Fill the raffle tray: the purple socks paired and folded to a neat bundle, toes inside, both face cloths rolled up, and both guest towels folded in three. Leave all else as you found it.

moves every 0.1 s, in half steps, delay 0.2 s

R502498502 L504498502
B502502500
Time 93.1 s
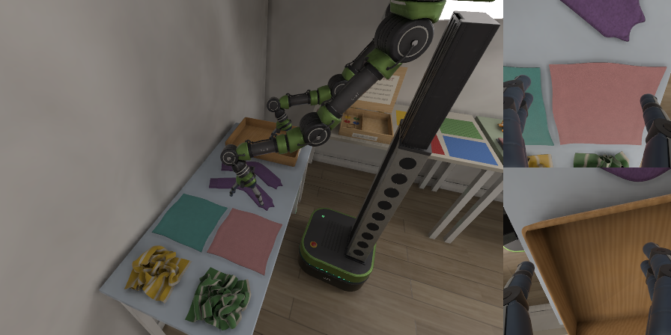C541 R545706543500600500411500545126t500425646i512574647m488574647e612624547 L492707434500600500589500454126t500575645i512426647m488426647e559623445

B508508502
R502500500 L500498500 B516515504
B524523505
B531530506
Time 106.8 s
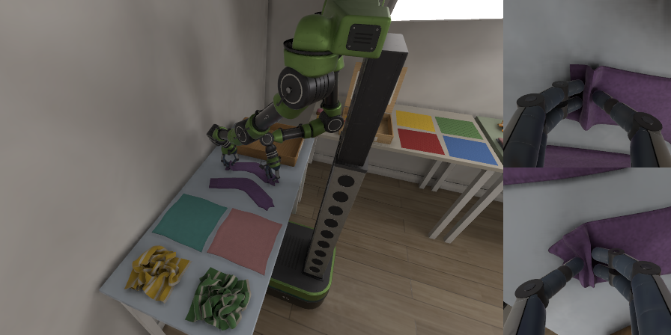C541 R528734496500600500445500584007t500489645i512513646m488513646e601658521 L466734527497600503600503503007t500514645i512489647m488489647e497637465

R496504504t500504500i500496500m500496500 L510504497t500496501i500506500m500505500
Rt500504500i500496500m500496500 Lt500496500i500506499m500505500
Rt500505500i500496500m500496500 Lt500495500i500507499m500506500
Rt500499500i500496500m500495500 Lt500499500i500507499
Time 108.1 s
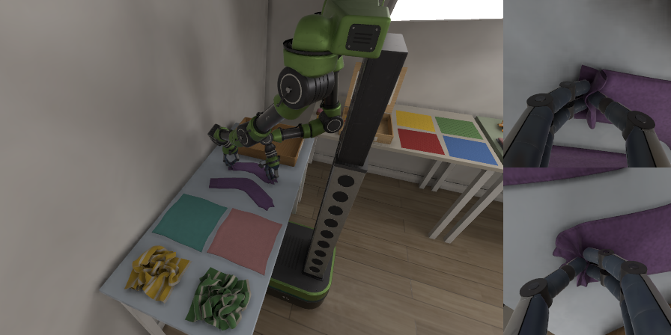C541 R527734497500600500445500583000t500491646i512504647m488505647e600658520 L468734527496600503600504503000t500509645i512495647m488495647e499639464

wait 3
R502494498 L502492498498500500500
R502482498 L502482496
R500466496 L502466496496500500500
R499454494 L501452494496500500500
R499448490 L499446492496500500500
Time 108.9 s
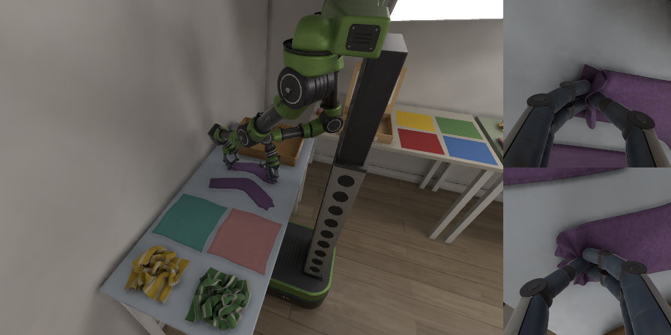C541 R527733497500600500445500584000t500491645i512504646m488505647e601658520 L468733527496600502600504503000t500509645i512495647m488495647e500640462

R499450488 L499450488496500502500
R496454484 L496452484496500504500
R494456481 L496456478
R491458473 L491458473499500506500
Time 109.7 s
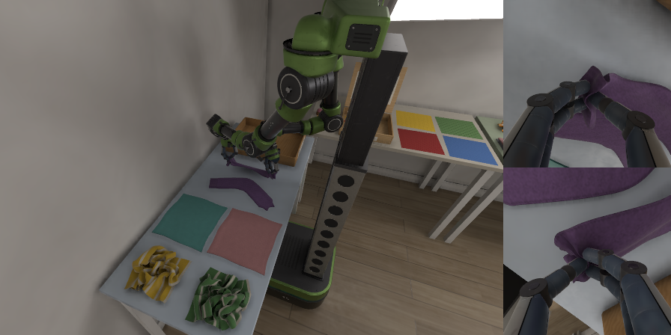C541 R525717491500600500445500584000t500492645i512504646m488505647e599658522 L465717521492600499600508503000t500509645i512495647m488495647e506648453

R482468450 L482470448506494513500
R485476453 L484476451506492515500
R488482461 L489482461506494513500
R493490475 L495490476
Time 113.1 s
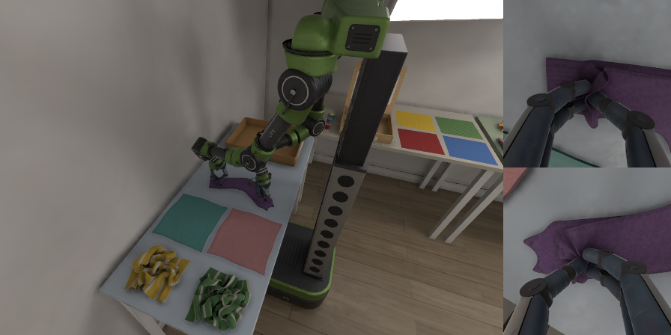C541 R512732460500600500445500584000t500492645i512504646m488505647e576661517 L453732491498600500600502503000t500509645i512495647m488495647e503651440

hold
hold
hold
L502498502
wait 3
R502502500 L502502500
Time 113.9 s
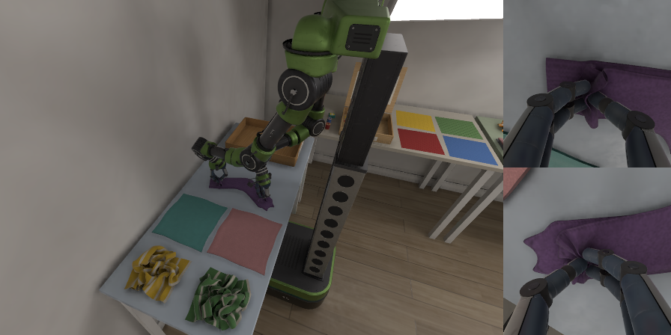C541 R512732460500600500445500584000t500492645i512504646m488505647e576661517 L453732491498600500600502503000t500509645i512495647m488495647e503651441

R502504502 L502504500
R502506502 L502506500500500498500
R502506502 L500506502
R502506500 L500506502502500498500
R502504500 L502506500
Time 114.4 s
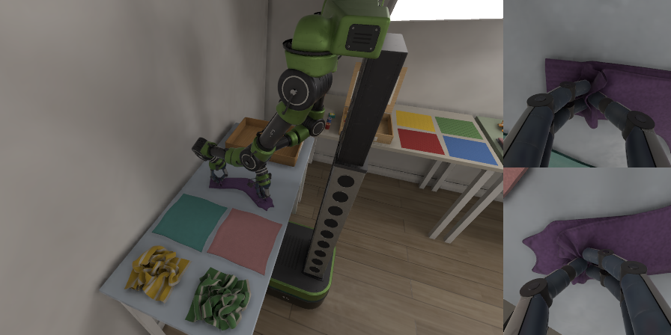C541 R512733461500600500445500584000t500492645i512504646m488505647e576661517 L453733491499600500600501503000t500509645i512495647m488495647e502651441

R502504500
R502502500
L502502500
hold
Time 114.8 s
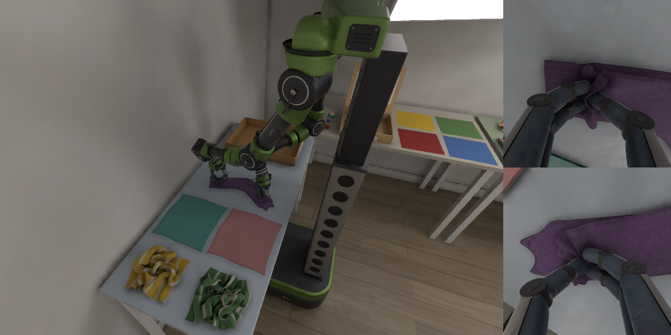C541 R512734461500600500445500584000t500492645i512504646m488505647e576661517 L453733491500600501600500503000t500509645i512495647m488495647e501650441

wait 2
Ri500480489m500480489
R504500498t500518490i500488493m500487493 Lt500481490i500514492m500513493
R504500496t500498497i500507498m500507498 L498500500t500502497i500494498m500494498
R506500495t500480500i500519500m500523500 L496500498t500520500i500482499m500477500
R505500493t500475501i500526501m500526501 L494500499t500524501i500475500m500474501
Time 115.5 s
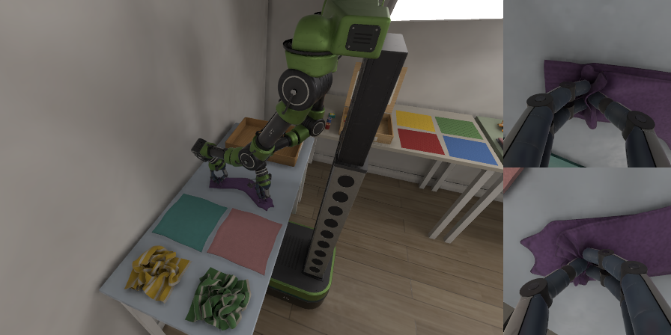C541 R513734460500600500445500584000t500492644i512505646m488506646e576661517 L453734491500600500600500503000t500509645i512494646m488494646e501650441

R505500493i500523501m500521501 L494500499t500522502i500478501m500479501
R505500493t500489500i500513500 L494500499t500513500i500488500m500490500
R505500493t500495500i500507500m500506500 L494498499t500508500i500495500
R507500493t500497500m500504500 L494498499m500497500
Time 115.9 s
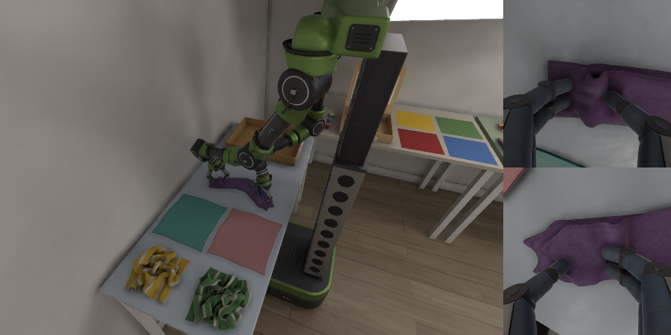C541 R513734459500600500445500584045t500468645i512530646m488530646e576661517 L452734491500600500600500503045t500533645i512471646m488470647e500649442

R507500493 L494500501t500504500m500499500
R505500493t500504500i500497500m500497500 L494500501t500495500i500503500m500504500
R505500493t500510498i500492499m500492499 L494502499t500487498i500508499m500509499
R505500493t500516497i500488498m500487498 L494500499t500480495i500514497m500514497
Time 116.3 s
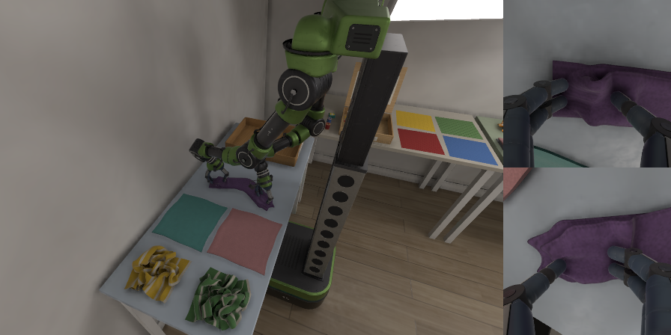C541 R514734458500600500445500584049t500467645i512532646m488533646e576661517 L450734491500600500600500503050t500537645i512470646m488470646e499649443

R507500493t500513497i500489498m500488498 L494500499t500483496i500513497m500513497
R507500493t500506499m500493499 Lt500492499i500507499m500507499
R505500493t500501501i500497501m500497501 L494498501t500500502i500502501m500502501
R505500493t500498502 L494498501
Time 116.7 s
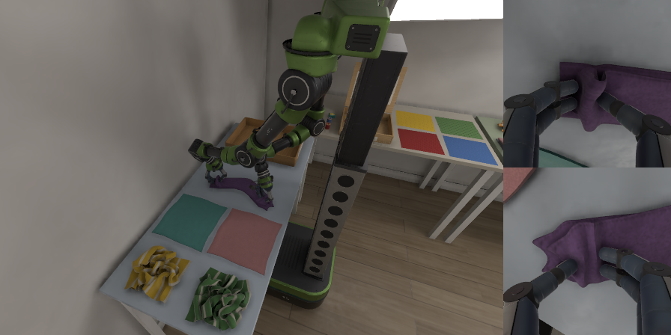C541 R515734457500600500445500584022t500481642i512520644m488520645e577661517 L449734491500600500600500503017t500517642i512483644m488483644e497648443

Rt500498502i500500501m500500501
R504502496 L498500498t500501501i500500501m500499501
Lt500502501i500499501
Rt500499501
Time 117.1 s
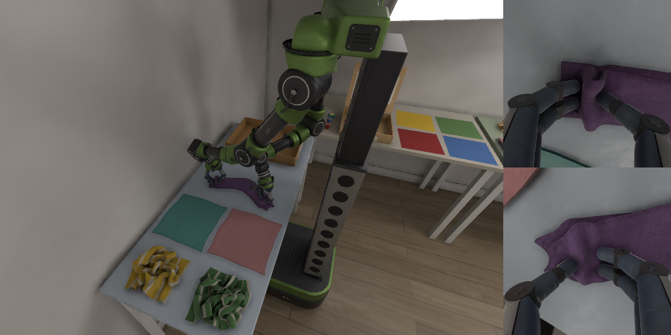C541 R515734456500600500445500584023t500480644i512520646m488520646e576661517 L448734491500600500600500503020t500520644i512483645m488483645e496647444

R502500500i500500501
hold
L504500500t500501501m500499501
Li500499501
hold
Rm500500501
Li500501500
hold
Rm500499500
hold
R502496500t500497500i500502500m500502500 L502494500t500503500i500497500m500497500
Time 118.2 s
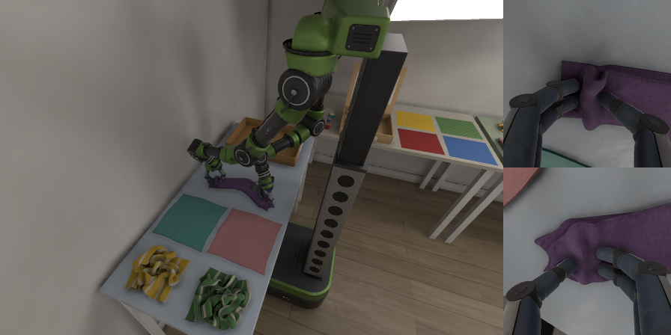C541 R515734456500600500445500584024t500479645i512520646m488520647e576661517 L448734491500600500600500503022t500521645i512482647m488482646e496647444

R504490498t500491500i500508500m500508500 L500488500t500508500i500491500m500491500
R504480498t500488500i500512500m500512500 L500478500498500504500t500512500i500486500m500486500
R504470496t500490500i500511500m500511500 L498470500i500488500m500488500
R504466496 L500464498499502506500
R506464495 L500462498
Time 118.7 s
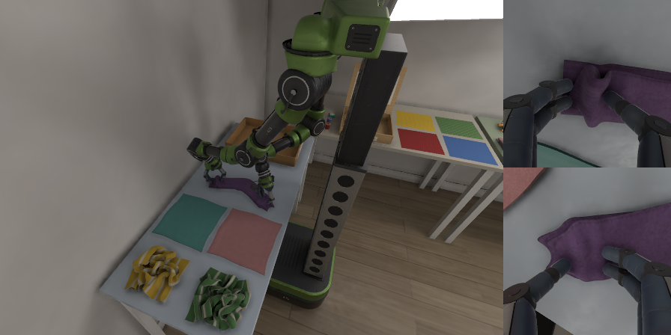C541 R516731456500600500445500584045t500468645i512530647m488530647e577661518 L448731491498600500600502503044t500532645i512470647m488470646e498648443

R506468495 L502468498501500506500
R504474496 L500474500501498506500
R502484498 L500482500501498506500
hold
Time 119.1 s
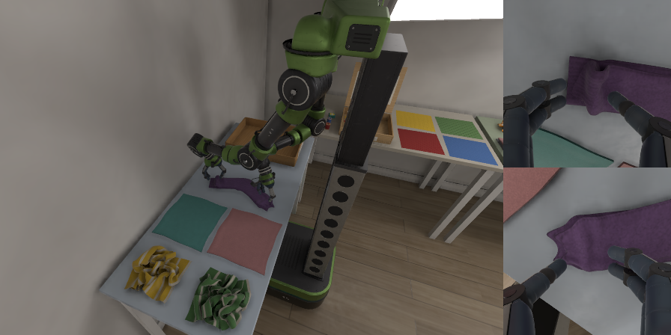C541 R516726455500600500445500584050t500466645i512533647m488533647e578661518 L448726491495600500600505502049t500534645i512467647m488467646e501650441

hold
hold
hold
R500504502 L518500502500498502500i500501500
R499508506 L537500504502496502500t500493499i500506499m500505499
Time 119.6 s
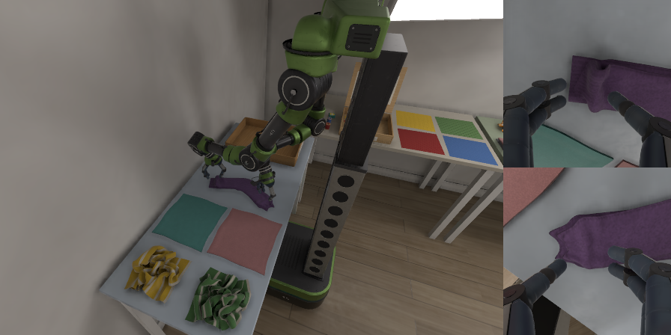C541 R516725455500600500445500584050t500466645i512533647m488533647e578661518 L447725491494600500600506503049t500534645i512467647m488467646e502651440

R497516510 L559502505t500497500i500504500m500503500
R495520513 L569504506502498500500t500494499i500505499m500505499
R495522513 L567506506502498498500t500485496i500512497m500513498
R497522508 L557508506502500496500t500498500i500502500m500501500
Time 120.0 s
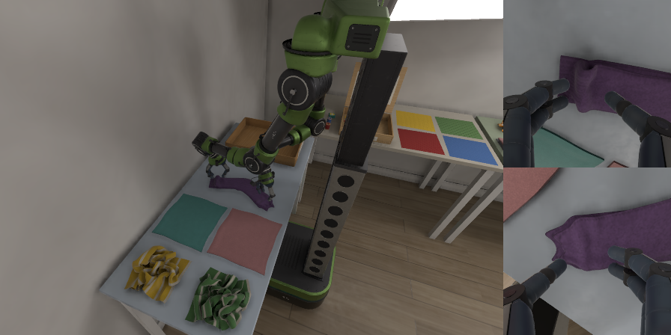C541 R515727457500600500445500584050t500466645i512533647m488533647e578661518 L455725492493600501600507505041t500530645i512472646m488471646e508654437

R499520506 L543512503499500494500t500504502i500497501m500498501
R500520502 L532518502499502492500
R500518500 L522524501497504490500
R502516500 L516528500497504492500
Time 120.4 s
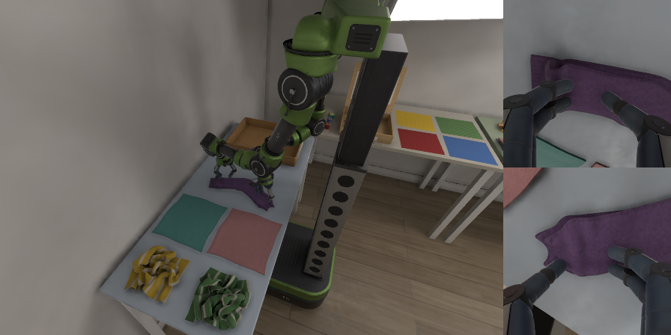C541 R515731458500600500445500584050t500466645i512533647m488533647e577661518 L463727493496600501600504505037t500528645i512473646m488473646e512656436

R502512500 L510528501499504494500
R502510500 L508524499
L504516500
L502506498500500500500
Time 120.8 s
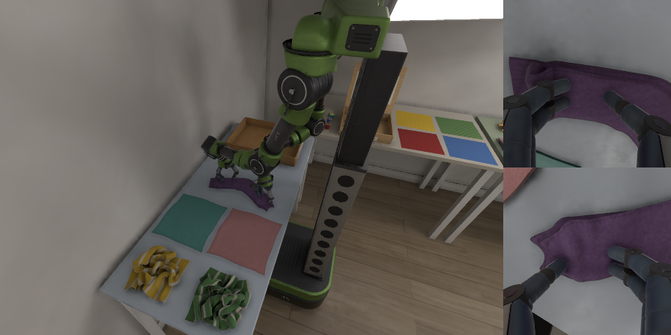C541 R515733458500600500445500584050t500466645i512533647m488533647e577661517 L465732493500600500600500502039t500529646i512472646m488473646e511655437

hold
L502500500
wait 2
L496498500
L490498499
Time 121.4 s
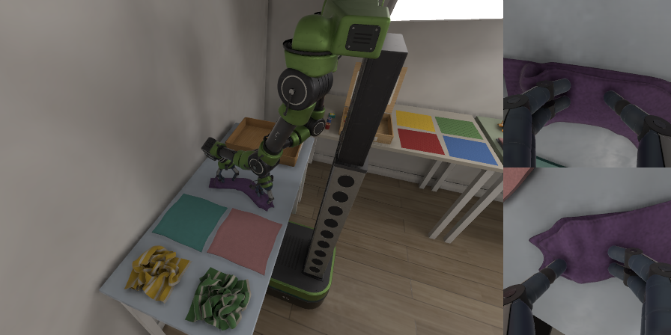C541 R515734458500600500445500584050t500466645i512533646m488533647e577661517 L466733493500600500600500502039t500529646i512472646m488473646e511655437

L482498498
L476498499
L472498499
L471500497
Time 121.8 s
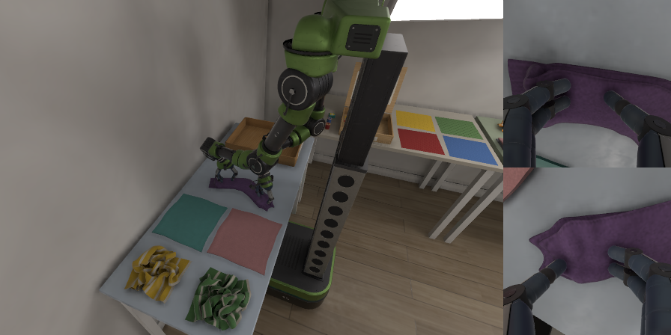C541 R515734458500600500445500584050t500466645i512533646m488533647e577661517 L463733493500600500600500502039t500529646i512472646m488473646e509654439

L470498497
L471498497
L470498499
L470498499
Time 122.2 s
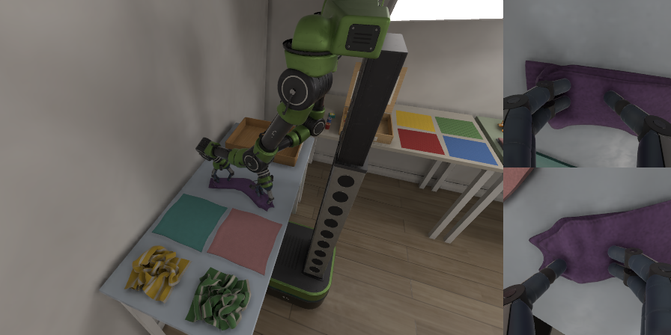C541 R515734458500600500445500584050t500466645i512533646m488533647e577661517 L458733493500600500600500502039t500529646i512472646m488473646e504652441

L470500497
L471498497
Rm500499500 L472498499m500498501
L472498499
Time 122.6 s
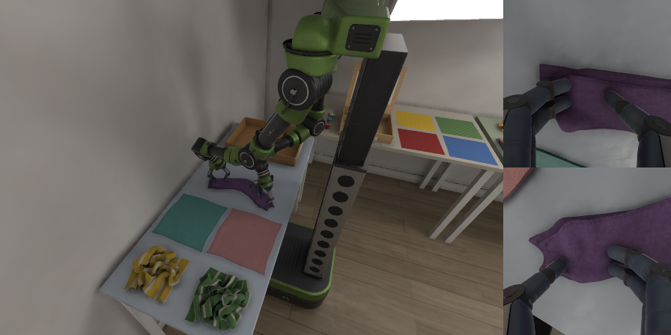C541 R515734458500600500445500584050t500466645i512533646m488533647e577661517 L452733492500600500600500503039t500529646i512472646m488473646e500649443

L476500499
L480500498
Ri500500501 Li500499501
hold
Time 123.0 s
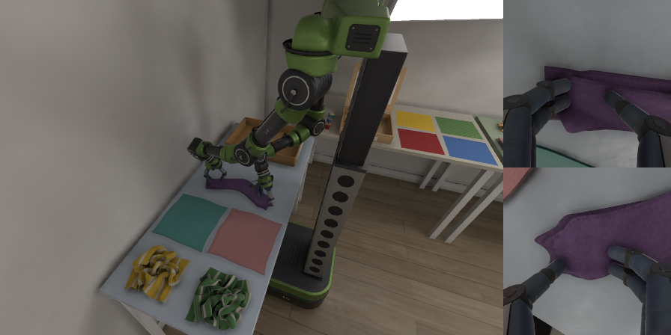C541 R515734458500600500445500584050t500466645i512533646m488533647e577661517 L448733492500600500600500503039t500529646i512472646m488473647e496646445

L500498500m500497501
Ri500499500
Lm500497500
hold
Ri500498499 L504500500i500499500
L506500499
L512500501
L516498500
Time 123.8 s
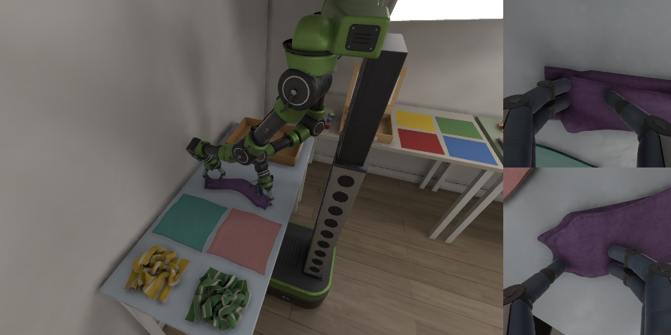C541 R515734458500600500445500584050t500466645i512533647m488533647e577661517 L447733492500600500600500503040t500529646i512472647m488472646e495646445

L516498500
Rm500501500 L516496498m500500501
Ri500501500m500501500 L512490499
Rm500501500 L510478499500500502500m500501500
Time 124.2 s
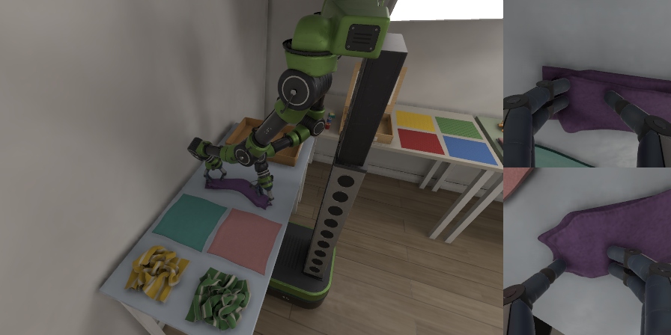C541 R515734458500600500445500584049t500466645i512532646m488533647e577661517 L449733492500600500600500502041t500529646i512471647m488470647e498648444

Rm500499500 L506464501501500506500m500502500
L504454500501498512500
L504452500502496514500i500501500
L504458500502494516500
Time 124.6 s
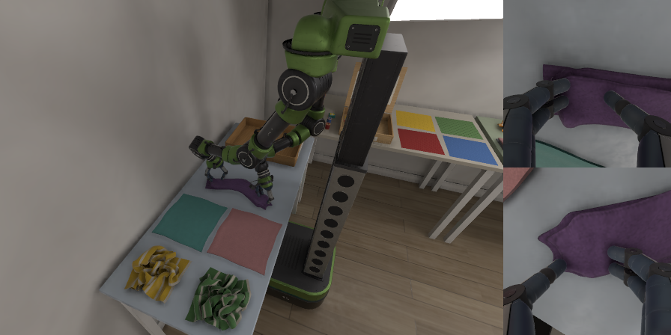C541 R515734458500600500445500584050t500466645i512533646m488533647e577661517 L450729493498600500600502502040t500529646i512471647m488471647e502650441

L504468500502494514500
hold
Rm500501500
Rm500501500
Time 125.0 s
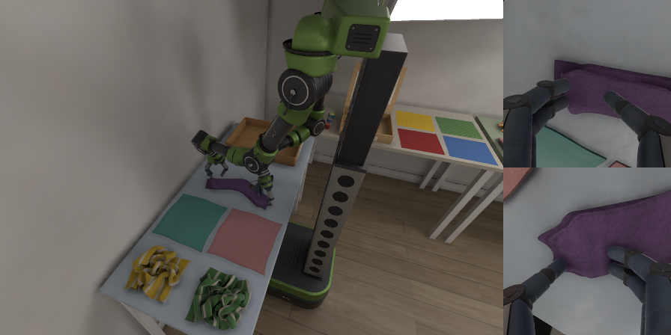C541 R515734458500600500445500584049t500466645i512533646m488533647e577661517 L451722492489599501599511506040t500529646i512472647m488472647e507653438

Rm500501500
Rm500499500
hold
R502502500
R502504500
R502506500
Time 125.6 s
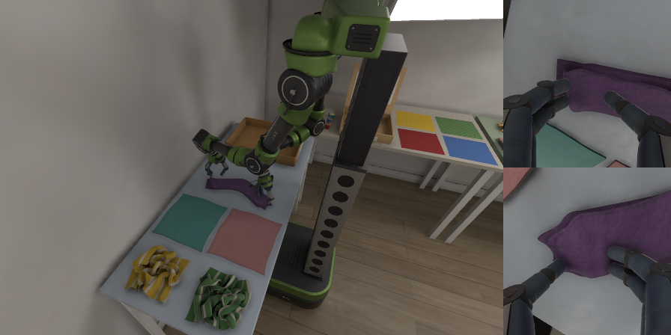C541 R515734458500600500445500584049t500466645i512533646m488533647e577661517 L450722492488599501599511506040t500529646i512472647m488472647e507653438

R502506500i500501501
hold
hold
R502504500500500500500m500500501
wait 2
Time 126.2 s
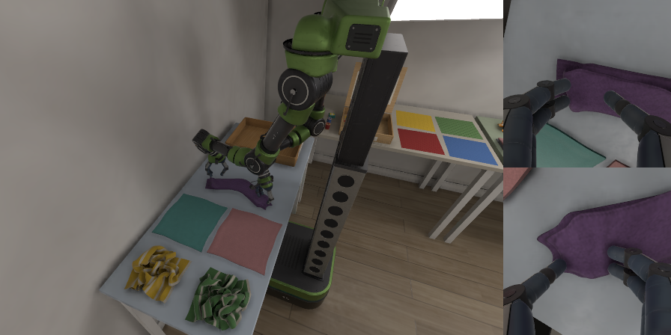C541 R515734458500600501445499584049t500466645i512532647m488533647e577661517 L451722493488599501599511506040t500529646i512472647m488472647e507653438

Rt500504500i500496500m500496500
R500504502i500495500m500495500
R500504504t500505500i500495500m500494500
R498504504t500505500i500495500m500495500
R498504504i500495500m500494500
R499504506t500505500i500495500
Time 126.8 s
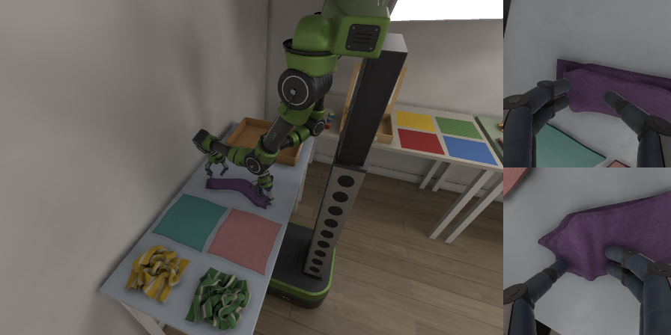C541 R514734458499600501445499584042t500470645i512529647m488529647e577661517 L450722493488599501599511506040t500529646i512472647m488472647e507653438

R499504506t500504500i500495500m500495500
R499504506t500504500i500495500m500495500
R499504506t500504500i500495500m500495500
R499504506t500504500i500496500m500495500
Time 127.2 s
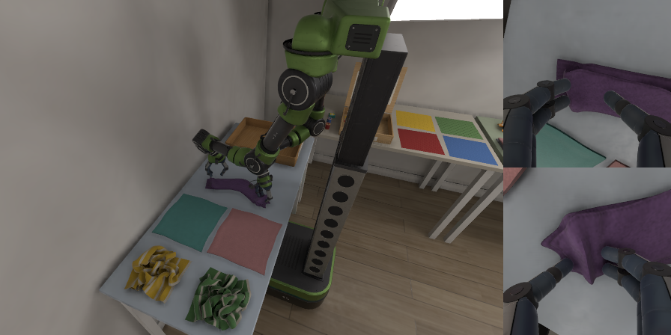C541 R513734459500600501445499584031t500476645i512524646m488524647e577661517 L451722493488599501599511506040t500529646i512472647m488472647e507653438

R499504506t500504500i500496500m500495500
R499504506t500504500i500496500m500495500
R499504506t500504500i500496500m500495500
R499504506t500504500m500496500
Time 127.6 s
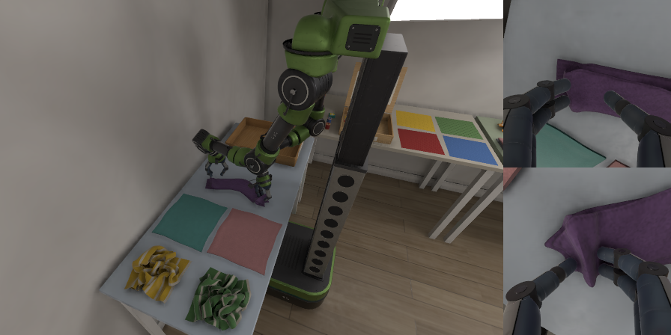C541 R513734461500600500445499584022t500480645i512519646m488519646e577661517 L450722493488599501599511506040t500529646i512472647m488472647e507653438

R499504506t500504500i500497500m500496500
R499504506t500504500i500497501m500496500
R499502506t500504500i500497501m500496500
R499504506t500505500i500497501m500496501
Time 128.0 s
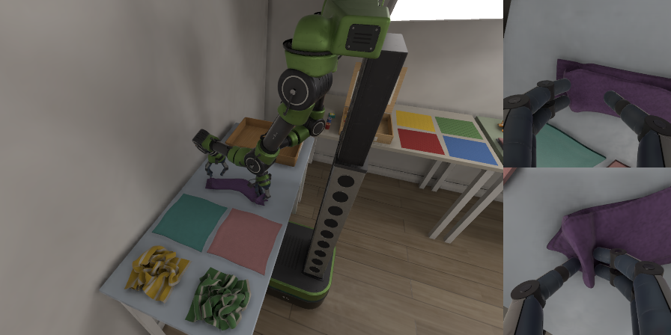C541 R512734462500600500445500584013t500485645i512515646m488515646e576661517 L450722492488599501599511506040t500529646i512472647m488472647e507653438

R499504506t500505500i500496500m500496500
Rt500505500i500496500m500496500
Rt500501499i500496500m500495500
Rt500501499i500496500
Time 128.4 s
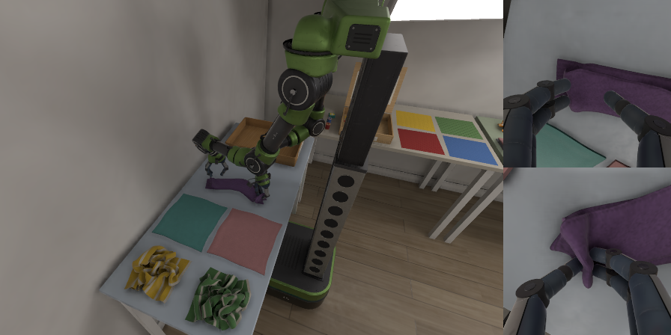C541 R511734463500600500445500584006t500488646i512511646m488511646e576661517 L451722492488599501599511506040t500529646i512472647m488472647e507653438

Ri500495500m500494500
Ri500495500m500499500
Rt500502500i500495500
Rt500502499i500494499
Rt500507497i500495498m500494498 L502498498
Rt500517492i500488494m500486494
Rt500526486i500482490m500479490
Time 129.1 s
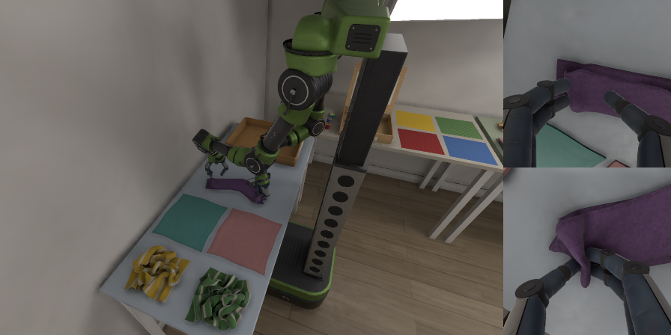C541 R511734463500600500445500584002t500487645i512505646m488507646e576661517 L450722492488599501599511506040t500529646i512472647m488472647e507653438

Rt500527485i500480489m500479489
Ri500481490m500480490
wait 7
R502492502 L499496492500500504500
R501480506 L496492482501498506500
R495464511500498500500 L493488471501496512500
R490454515500496500500 L489486459502496514500
R482452520498494498500 L486488451502496514500
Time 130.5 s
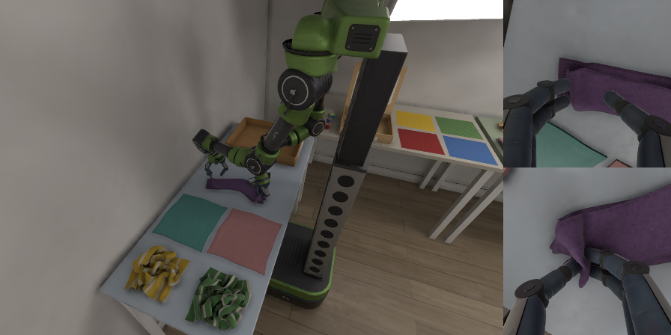C541 R511732463500600500445500584001t500488645i512505646m488506646e577661518 L450721491486599501599514507040t500529646i512472647m488472647e509654436

R476456523498492496500 L482490448502496514500
R471460527496490496500 L482492446501496512500
R465464532495488494500 L480494444501498510500
R460470535493488495500 L481494442501498510500
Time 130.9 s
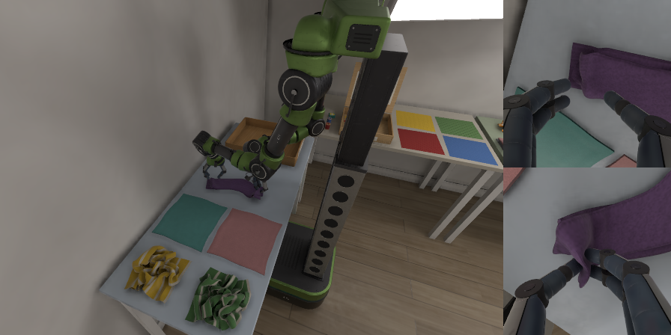C541 R508725467501600499442502581001t500488645i512505646m488506646e575661517 L447719483478598502597521509040t500529646i512472647m488472647e513657430

R456478535495488494500 L479496442501498510500
R454488533496486496500 L481498444
R454496533498486496500 L481498444501500506500
R451504532498486498500 L482498446499500506500
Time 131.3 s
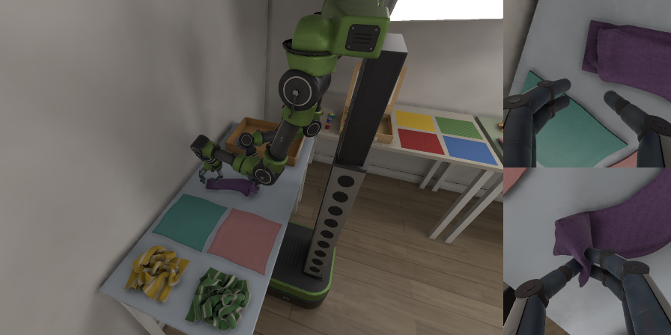C541 R501720473504600495436506577001t500488645i512505646m488506646e569660515 L443718473473596503596527511040t500529646i512472647m488472647e516658426

R451510532498486500500 L482500446499500506500
R453516530498488504500 L482500450499500506500
R455520527498490504500 L485498453
R457526525500488502500 L488498461498500504500
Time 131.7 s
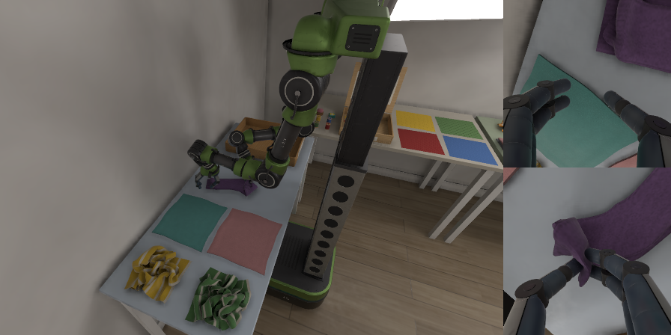C541 R492721478506600494430508571001t500488645i512505646m488506646e560659514 L439718464470595503595530511040t500529646i512472647m488472647e518659423

R460532523500488500500 L490500465498498504500
R468532518500488498500 L491500473
R477528513500490496500 L494500481
R487518508 L497498490500500502500
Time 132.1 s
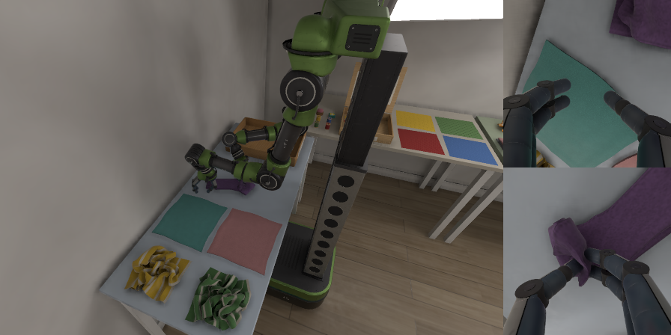C541 R485726482505600494426508566000t500488645i512505646m488506646e552657513 L437718457468595503594532511040t500529646i512472647m488472647e519659422

hold
R500502502500498500500
hold
hold
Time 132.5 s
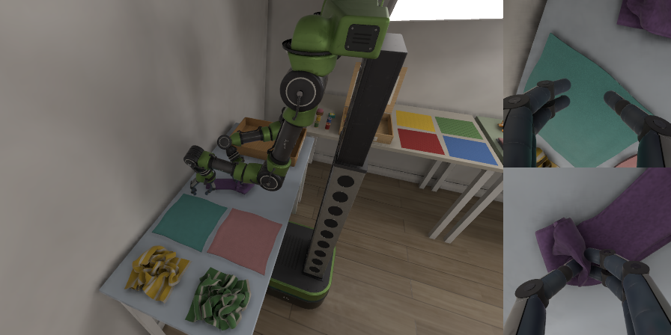C541 R482729484507600494423510563000t500488645i512505646m488506646e548656513 L435718455467594503594533511040t500529646i512472647m488472647e519659422

R502498500
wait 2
R504498502
R504498502
hold
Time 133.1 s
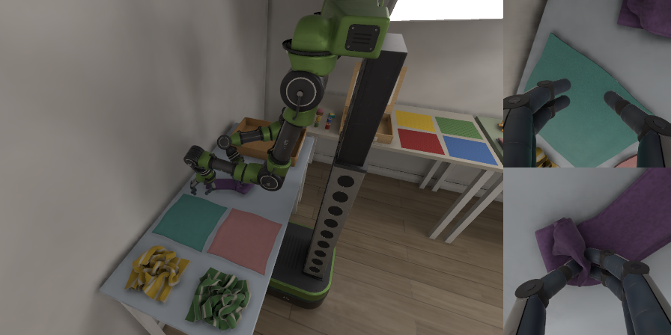C541 R482729484507600494423510563000t500488645i512505646m488506646e548656513 L436718455467594503594533511040t500529646i512472647m488472647e519659422

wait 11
Rt500525486
Rt500515492i500492495m500492495
Rt500490500i500517501m500516501
R500500500t500472501i500534501m500531501
Rt500468501i500532501m500530501
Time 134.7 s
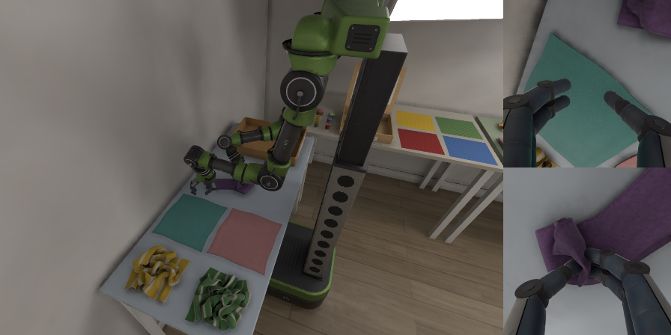C541 R483729484507600494423510563004t500487644i512508646m488509645e548656513 L436718455467594503594533511040t500529646i512472647m488472647e519659422

Rt500476500i500525500m500525500
R500500502t500490499i500512499m500513499
Rt500497500
R500500502502498502500m500502500
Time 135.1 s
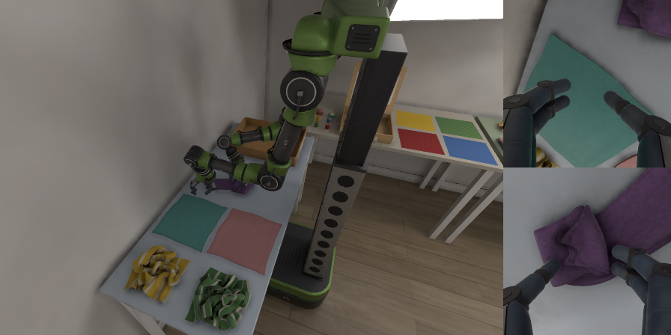C541 R482729484507600494423510563068t500456645i512541647m488541647e548656513 L436718455467594503594533511040t500529646i512472647m488472647e519659422

hold
hold
hold
hold
